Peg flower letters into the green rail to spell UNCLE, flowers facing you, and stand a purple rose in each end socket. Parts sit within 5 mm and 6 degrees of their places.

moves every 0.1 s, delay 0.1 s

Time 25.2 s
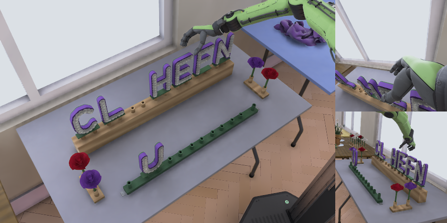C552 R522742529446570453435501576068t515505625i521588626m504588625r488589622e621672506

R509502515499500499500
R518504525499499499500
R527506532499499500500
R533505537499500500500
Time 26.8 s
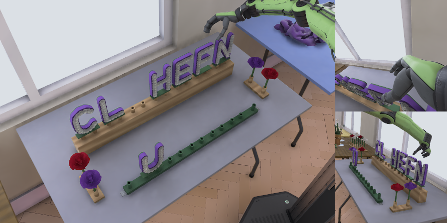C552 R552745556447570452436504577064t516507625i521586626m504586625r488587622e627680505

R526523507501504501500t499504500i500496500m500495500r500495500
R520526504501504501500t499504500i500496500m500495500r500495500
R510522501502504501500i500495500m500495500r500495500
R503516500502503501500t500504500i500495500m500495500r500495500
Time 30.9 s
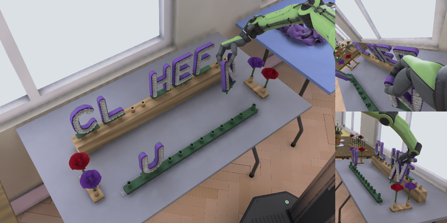C552 R562761520475560424416525547024t515525624i520564626m504564626r487563622e634682505

R479506445499495501500
R482504444499496501500
R486501444500496501500
R489499445500497501500
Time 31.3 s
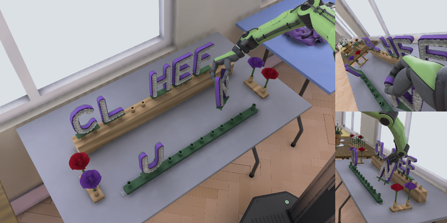C552 R553764497479557421412524541024t515525624i520563626m504564625r487563622e633682506

R492497454500498501500
R495497466500499501500
R497497482
hold
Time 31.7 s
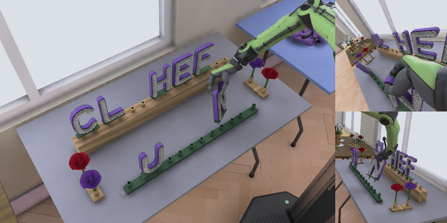C552 R549764478481557420410523538024t515525625i520563626m504564625r487563622e633682505

hold
hold
hold
Rt501533488
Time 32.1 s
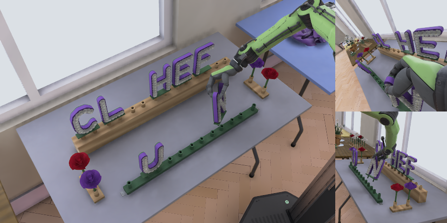C552 R549763477481557420410523538024t515525624i520563626m504564625r487563622e633682506

B502500501
B510500504
R500500500501500500500 B520500508
B532500513
B542501517
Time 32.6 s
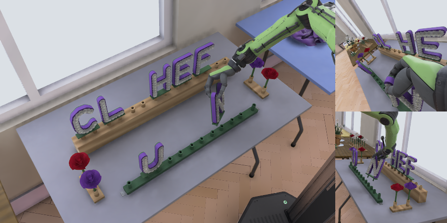C552 R545763475481557420410522537024t515525624i520563626m504564625r487563622e629682505

B551501521
R498500498 B558501522
B564501523
B568502526
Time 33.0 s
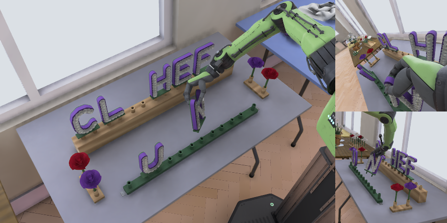C552 R520763465486557419408522532024t515525624i520563626m504564625r487563622e603682499

B571502527
B571502526
B570502525
B567502525
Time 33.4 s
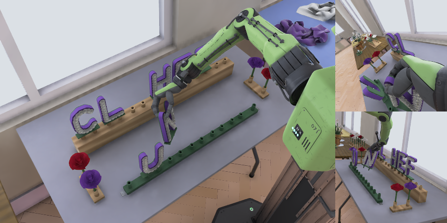C552 R487764448492557418406523525024t515525624i520563626m504564625r487563622e566682488

B562501523
B556501520
B548501518
B539501515
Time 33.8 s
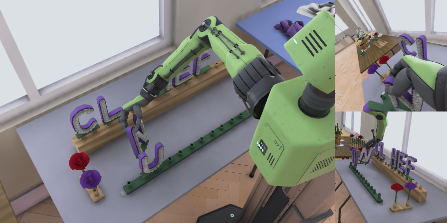C552 R457764430498557418404523519024t515525624i520563626m504564625r487563622e534682476

B529501510
B518500506
B508500501
B501500493
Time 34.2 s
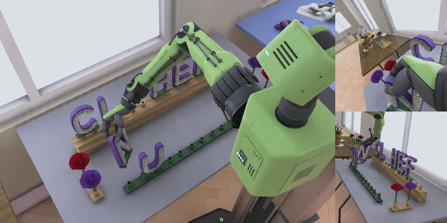C552 R443764421501557418404523515024t515525624i520563626m504564625r487563622e518682469

B499500480
R501499501 B499500465
R500500501t500533488i500481493 B500500452
R500500501 B500500441
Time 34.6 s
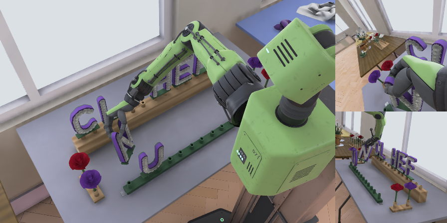C552 R448763430495557418405522522024t515525624i520563626m504564625r487563622e528682473

R501500501 B500500432
B500500426
B500500422
R501499500500501500500 B500500420
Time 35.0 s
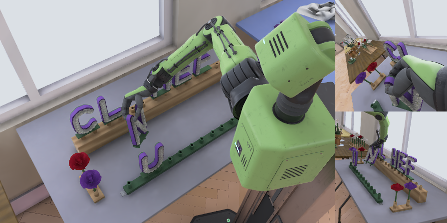C552 R464764453479557421411522540024t514525624i521563626m504564625r487564622e552682480

B500500421
B500500426
B500500432
B500500441
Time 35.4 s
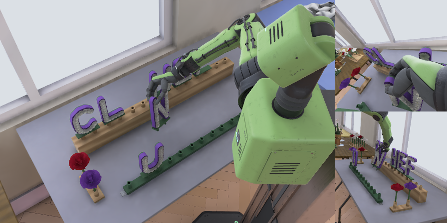C552 R485764473463557427421522557024t514525624i521563626m504564625r487564622e574682482

R499500499 B500500452
B500500465
R498499498 B500500479
hold
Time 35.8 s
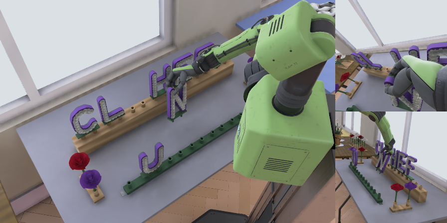C552 R504764485452557433431522569024t514525624i521563626m504564625r487564622e593682480

R498499499500499500500
hold
hold
Rt502533488m500490495
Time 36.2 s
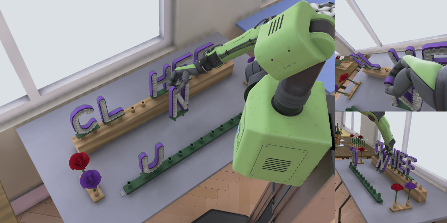C552 R504763485452557433431522568024t514525624i521563626m504564625r487564622e593682480

hold
hold
R497502489501500500500
R494506476503501501500
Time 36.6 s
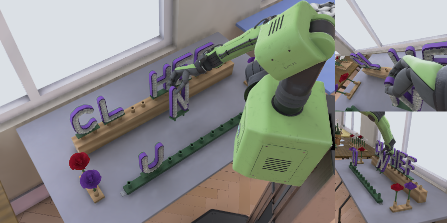C552 R504763485452557433431522568024t515525624i521563626m504564625r487564622e593682480

R492509460506502502500
R492509448507504502500
R493505441508504501500
R495501440509504501500
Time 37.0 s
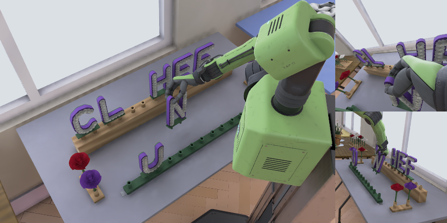C552 R500767471449561439432516572024t515525624i521563626m504564625r487564622e598689476

R497498440509504500500
R499497440508505500500
R501495444507505499500
R501495449506504498500
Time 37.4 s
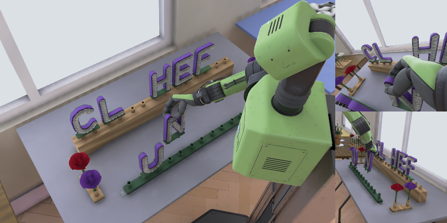C552 R498767447445567450437507578024t515525624i521563626m504564625r487564622e608706459

R501496459505502498500
R500498470503501498500
R501500482
R501502490501500499500
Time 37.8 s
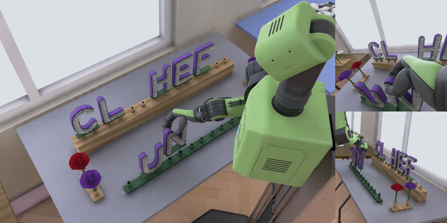C552 R497766428445572458441502581024t515525624i521563626m504564625r487564622e612724431

R502502496
hold
hold
hold
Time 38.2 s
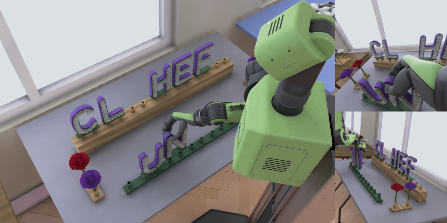C552 R498767427446573458441502581024t515525624i521563626m504564625r487564622e612724429

hold
hold
R501500500
R501501501
hold
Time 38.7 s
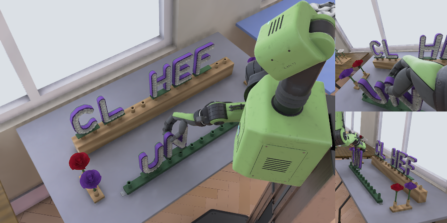C552 R498767427446573458441502581024t515525624i521563626m504564625r487564622e613724429

hold
hold
R500503499
R500507498501500500500
R500509498
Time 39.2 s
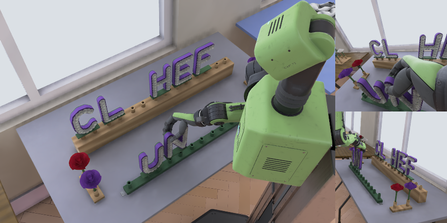C552 R498768427446573458441502581024t515525624i521563626m504564625r487564622e613724429

R500508499
R501505500
hold
hold
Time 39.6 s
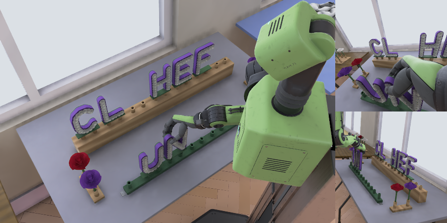C552 R498770426445573459441502581024t515525624i521563626m504564625r487564622e612725426

hold
R501504500t502538485i499479492m500490496r501493497
R501507499500500500500t502539484i499478491m500489496
R501509499
R501510499500500501500
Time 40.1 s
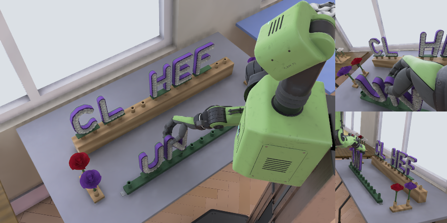C552 R498773426445573459441502581024t515525625i523563626m503564625r488563622e612726425

R502512501
R503513502
R503509502
R503508502t501539483r501495498
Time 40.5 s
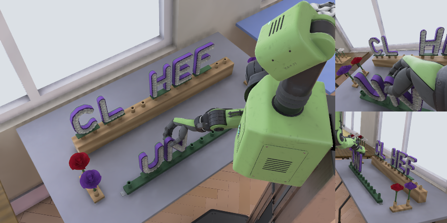C552 R499775426444571458440500580024t517525625i524563626m503563625r488563621e612726424

hold
hold
R502504500500500499500t499530489i497483494m501492497r500496499
R501501499500500500500t499511498i499494499m500497499r500499500
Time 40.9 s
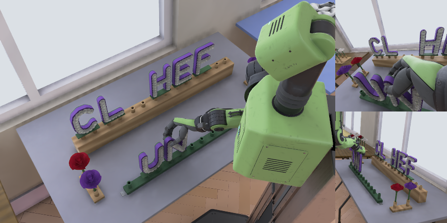C552 R499775427444571458440500580023t518525624i524563626m503563625r489563621e612726424

R501500499t500499500i500501500m500501500r500501500
Rt500498500i501502500m500502500r500502500
R501499499t500497500i500503500m500503500r500504500
R501495500500500500500t499497500i500504500m500504500r500504500
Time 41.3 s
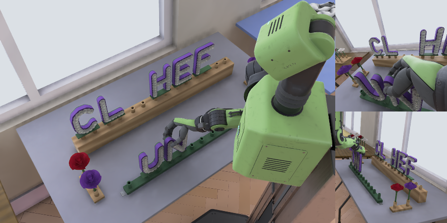C552 R499775426444571458440500580028t518522625i524566626m503565625r489565621e613726424

R500489501t498491499i499513499m500511500r500507500
R499483502499499501500t498485499i498519499m501516500r500513501
R496472503t498486500i498518500m501519500r499519500
R492463506498500501500i498511500r499515500
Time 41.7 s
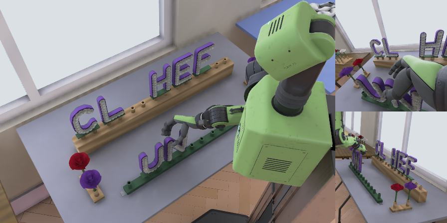C552 R499770427444571457440501580054t516511624i523581625m503579625r489576622e614724427

R487462516498501500500r499510500
R483468528498503499500m500502500
R481483541499505499500
R481497548500507498500
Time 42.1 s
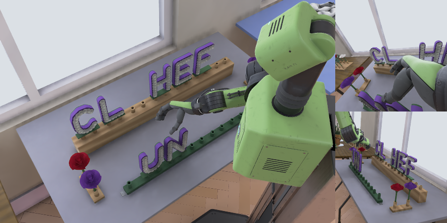C552 R494756435443570457442503581069t515505625i521588626m504589625r488589622e609717446

R483504552501509498500
R486504552501510499500
R488500552500510499500
R490497551500510499500
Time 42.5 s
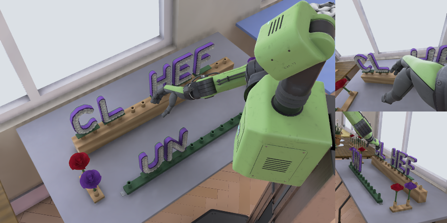C552 R487757460439571465453504588069t515505625i521588626m504589625r487589622e599704467

R492496542501509499500
R495497529501506500500
R498499514501503500500
R499499505
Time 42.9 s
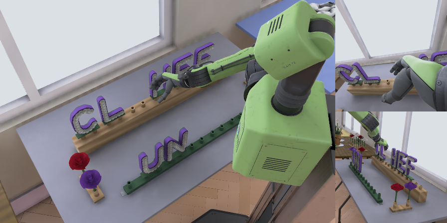C552 R485755473437572471461504592069t515505625i521588626m504589625r487589622e595698473

R500500500500501500500
hold
hold
B500500501
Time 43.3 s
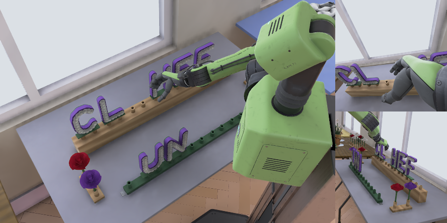C552 R485756474437572471462504593069t515505625i521588626m504589625r487589622e595697473

B500500507
B500500519
B500500533
R499500499 B500500547
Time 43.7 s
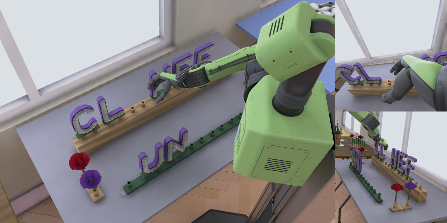C552 R482755471438572469459504591069t515505625i521588626m504589625r487589622e592697473

B500500558
R499500498 B500500568
B500500574
B500500578
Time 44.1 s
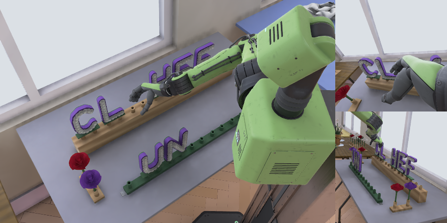C552 R464756453444572459444504583069t515505625i521588626m504589625r487589622e574698475

B500500579
B500500578
B500500574
B500500568
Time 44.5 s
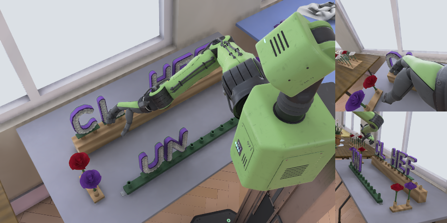C552 R446756426454572448427504568069t515505625i521588626m504589625r487589622e549698472

R500499500 B500500560
B500500549
B500500536
B500500522
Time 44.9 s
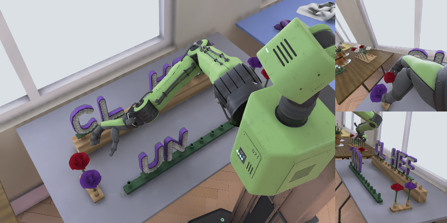C552 R436755403464572441416504555069t515505625i521588626m504589625r487589622e526698465

R500500501 B500500509
hold
R500500501
hold
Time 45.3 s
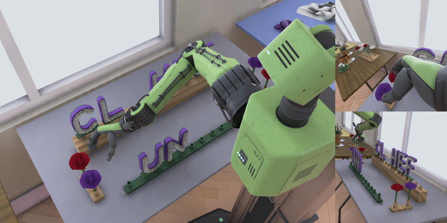C552 R435755401465572440416504553069t515505625i521588626m504589625r487589622e524698464

hold
R499499501
R493497506500502500500
R486494514501503501500
